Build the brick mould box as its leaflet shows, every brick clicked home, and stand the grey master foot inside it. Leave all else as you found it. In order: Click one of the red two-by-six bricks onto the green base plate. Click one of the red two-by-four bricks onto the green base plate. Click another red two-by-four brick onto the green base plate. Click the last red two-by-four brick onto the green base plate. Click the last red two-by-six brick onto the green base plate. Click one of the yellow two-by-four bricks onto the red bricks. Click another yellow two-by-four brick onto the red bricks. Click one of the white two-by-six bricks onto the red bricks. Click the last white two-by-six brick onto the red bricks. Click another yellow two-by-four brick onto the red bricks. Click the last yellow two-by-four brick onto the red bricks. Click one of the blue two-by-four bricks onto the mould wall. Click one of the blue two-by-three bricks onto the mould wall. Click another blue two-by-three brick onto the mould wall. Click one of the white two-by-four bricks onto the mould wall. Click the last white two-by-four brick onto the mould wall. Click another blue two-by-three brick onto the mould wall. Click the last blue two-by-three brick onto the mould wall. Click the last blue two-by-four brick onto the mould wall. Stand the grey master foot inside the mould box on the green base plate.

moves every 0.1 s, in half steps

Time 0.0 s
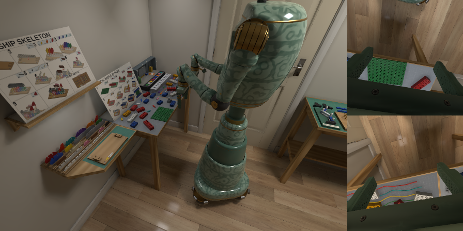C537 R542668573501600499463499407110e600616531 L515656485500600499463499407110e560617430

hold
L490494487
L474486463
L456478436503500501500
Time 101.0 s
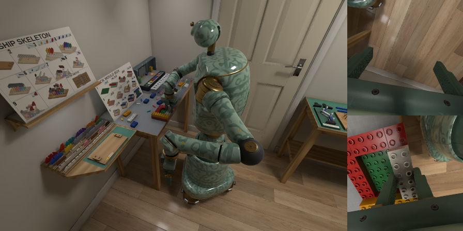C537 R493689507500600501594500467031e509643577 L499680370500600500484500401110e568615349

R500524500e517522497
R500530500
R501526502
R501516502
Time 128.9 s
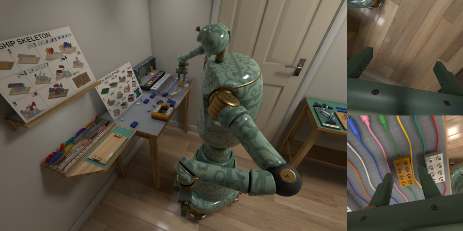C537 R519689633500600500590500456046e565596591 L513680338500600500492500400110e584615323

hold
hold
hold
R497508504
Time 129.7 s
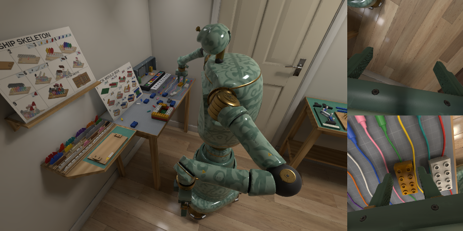C537 R518695634500600500589500455046e563602591 L513680338500600500492500400110e584615323

R500518500
hold
hold
R500498500500500500460
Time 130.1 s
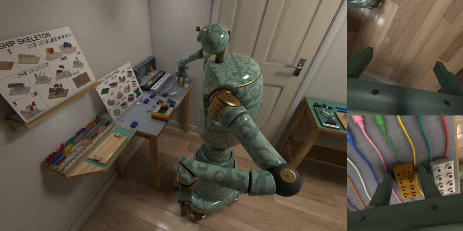C537 R518697634500600500589500455043e563604591 L513680338500600500492500400110e584615323

R500500500500500500460
R500500500500500500469
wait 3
R500474496
R497444486500498500500
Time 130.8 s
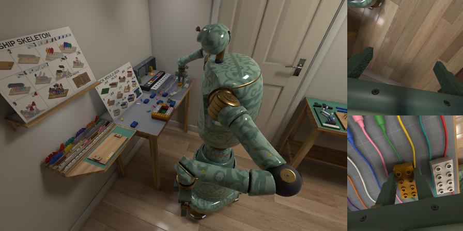C537 R518695634500600500589500455031e564602591 L513680338500600500492500400110e584615323

R491426455500484500500
R483424424500470500500
R477446398497458499500
R473474382497450499500
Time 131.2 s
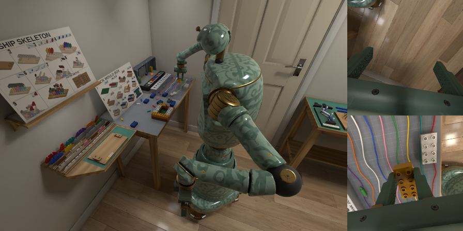C537 R514680619500600501597500474031e567584590 L513680338500600500492500400110e584615323

R471492374497444499500
R469498373497442499500
R469500373498438501500
R469500373498434501500
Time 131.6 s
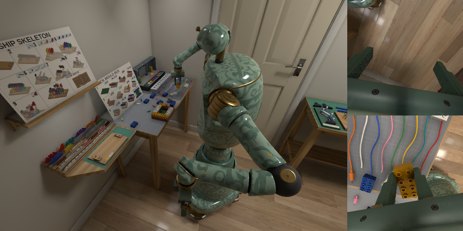C537 R508679592500600500598500518031e567581589 L513680338500600500492500400110e584615323

R470500375500434500500
R470502375500436500500
R470502375498436501500
R471500376497440499500
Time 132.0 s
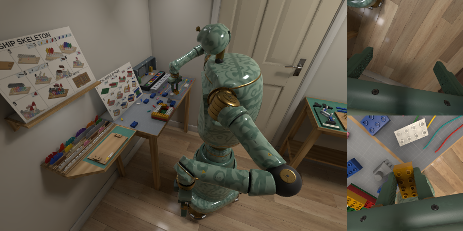C537 R501679564500600500577500563031e563597591 L513680338500600500492500400110e584615323

R470500379500444500500e455660482
R468502380501446502500e431642463
R469504382500452500500
R473506391500460500500
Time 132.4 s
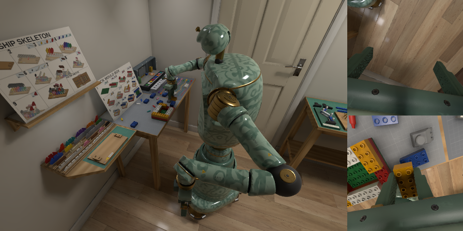C537 R495680537500600500546500589031e549628584 L513680338500600500492500400110e584615323

R481512420500474500500
R487516451500486500500
R496510478498494501500
R501502493
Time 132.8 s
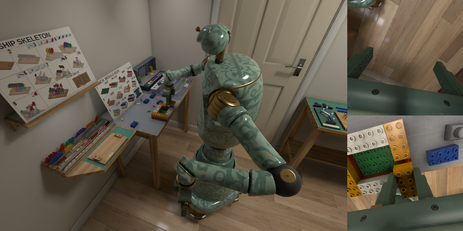C537 R491682524500600500533500594031e540637578 L513680338500600500492500400110e584615323

hold
hold
R500508504501500497500
R499516507
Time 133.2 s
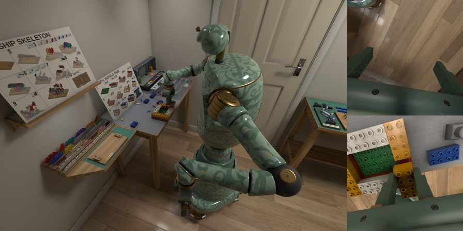C537 R491682524500600500533500594031e540637577 L513680338500600500492500400110e584615323

R497526504
R497530499
R499524498
R497516499
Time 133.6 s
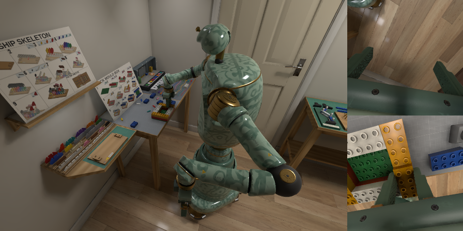C537 R491689525501600500533500594031e542640576 L513680338500600500492500400110e584615323

R497508499
R500506500
R500510500
R500518500
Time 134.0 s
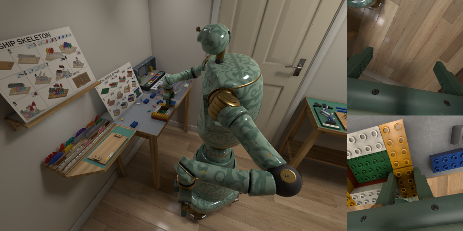C537 R491689525501600500533500594031e542641576 L514680338500600500492500400110e584615323

R500524500
R500524500e511520490
R500524500
R500520500
